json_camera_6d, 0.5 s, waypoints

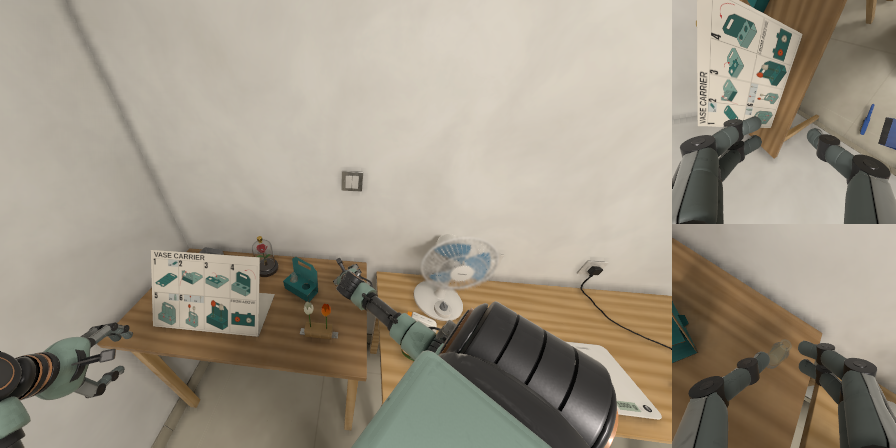R 43 208 935, -1 7 100, 86 -50 5, 31, tips 0 -25 145, 12 24 146, -12 24 147. L -472 280 485, -8 33 94, 19 93 -31, 50, tips 0 34 145, 12 -33 146, -12 -33 146. Base. Head -43 35. Camera 829, 0 -82 -58
{"right": {"position": [0.043, 0.208, 0.935], "rotation": [-0.506, -0.861, 0.049, 0.863, -0.504, 0.046], "gripper": 0.031, "thumb": [0.000, -0.025, 0.145], "index": [0.012, 0.024, 0.146], "middle": [-0.012, 0.024, 0.147]}, "left": {"position": [-0.472, 0.280, 0.485], "rotation": [0.978, -0.154, 0.142, 0.192, 0.930, -0.314], "gripper": 0.050, "thumb": [0.000, 0.034, 0.145], "index": [0.012, -0.033, 0.146], "middle": [-0.012, -0.033, 0.146]}, "base": [0.000, 0.000, 0.000], "head": [-0.749, 0.613]}

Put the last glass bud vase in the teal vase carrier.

{"right": {"position": [0.041, 0.211, 0.984], "rotation": [-0.506, -0.861, 0.049, 0.862, -0.504, 0.046], "gripper": 0.031, "thumb": [0.000, -0.024, 0.145], "index": [0.012, 0.024, 0.147], "middle": [-0.012, 0.024, 0.147]}, "left": {"position": [-0.472, 0.280, 0.485], "rotation": [0.978, -0.155, 0.141, 0.193, 0.930, -0.314], "gripper": 0.048, "thumb": [0.000, 0.034, 0.146], "index": [0.012, -0.033, 0.146], "middle": [-0.012, -0.033, 0.146]}, "base": [0.000, 0.000, 0.000], "head": [-0.749, 0.613]}
